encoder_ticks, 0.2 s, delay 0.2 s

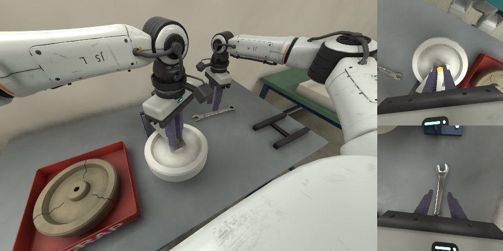R joints 101 52 -105 73 -81 86 -62, 543 -386 61, 0 1 -100, 99 -14 0, 48. L joints 106 -9 -92 77 -74 89 116, 384 -127 129, 0 0 -100, -50 86 0, 18. Torso joints 330. Base. Head -29 46. Camera 141 -39 450, 62 -33 -71, -48 -88 0
3195,2635,855,2876,1123,3024,1342,48,3251,1943,1004,2921,1206,3064,3367,18,330,0,0,2048,1724,2566

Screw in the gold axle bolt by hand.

3195,2635,855,2876,1123,3024,1342,48,3218,1943,1040,2920,1166,3096,2757,0,330,0,0,2048,1724,2566
